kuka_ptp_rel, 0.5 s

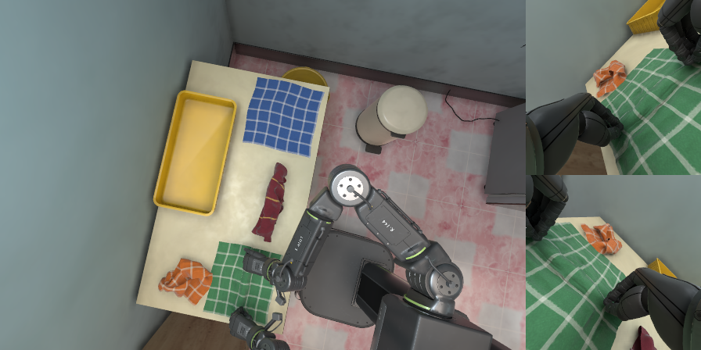R joints 97 37 -110 120 46 -69 91, 502 -79 30, 3 0 -100, 100 9 3, 0, tips 11 37 104, 19 43 106, 3 41 105, -10 42 102, -23 73 92. L joints 105 34 -119 121 47 -67 101, 495 82 29, 4 0 -100, -100 2 -4, 0, tips 12 -39 102, 19 -43 106, 3 -38 104, -11 -42 102, -23 -44 92. Torso joints 587. Base. Camera 525 -288 995, 2 -7 -100, -97 -26 0

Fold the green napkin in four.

R: PTP_REL {A1 0.37, A2 0.04, A3 0.27, A4 -0.53, A5 0.74, A6 0.25, A7 -0.73}
R: GRIP(25.9)
R: SET_thumb({thumb_x 0.3, thumb_y -21.6, thumb_z 0.5})
R: SET_index({index_x 1.7, index_y 19.8, index_z 1.6})
R: SET_middle({middle_x -2.2, middle_y 20.6, middle_z 1.3})
R: SET_ring({ring_x -0.8, ring_y 18.8, ring_z 1.8})
R: SET_little({little_x 0.3, little_y -7.2, little_z 2.0})
L: PTP_REL {A1 0.41, A2 -0.02, A3 0.41, A4 -0.82, A5 1.56, A6 0.57, A7 -1.18}
L: GRIP(29.0)
L: SET_thumb({thumb_x -1.0, thumb_y 24.3, thumb_z 1.1})
L: SET_index({index_x 2.1, index_y -22.9, index_z 2.7})
L: SET_middle({middle_x -2.5, middle_y -21.0, middle_z 2.2})
L: SET_ring({ring_x 0.0, ring_y -17.3, ring_z 1.0})
L: SET_little({little_x -2.3, little_y -19.1, little_z 1.0})
